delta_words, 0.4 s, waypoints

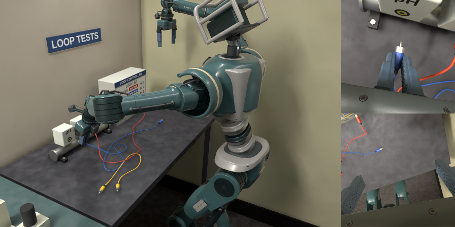R -16 302 1580, 0 100 0, 60 0 80, 110. L -367 629 1082, -36 91 19, 46 0 89, 12. Base. Camera 1524, 1 42 91, 100 -2 0

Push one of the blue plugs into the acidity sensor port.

R right 0 L left 14 down 3 away 7 tipaway 0 close 12 B500500500
